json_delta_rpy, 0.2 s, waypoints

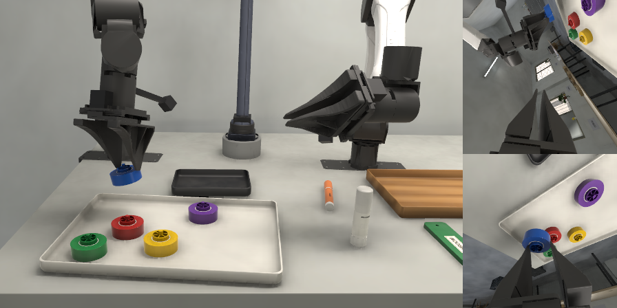R 384 -183 901, 30 -4 -95, 33 94 6, 37. L 407 91 992, 39 -92 6, 68 24 -70, 10. Camera 1082 34 1152, -95 -5 -31, -6 100 2

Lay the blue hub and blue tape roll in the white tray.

{"right": {"position": {"x": 1.7, "y": -14.1, "z": -36.1}, "rotation": {"roll": -8.9, "pitch": 0.0, "yaw": 2.5}, "grip": 0.48}, "left": {"position": {"x": 0.0, "y": -0.1, "z": 0.0}, "rotation": {"roll": 0.0, "pitch": -0.1, "yaw": -0.1}}}
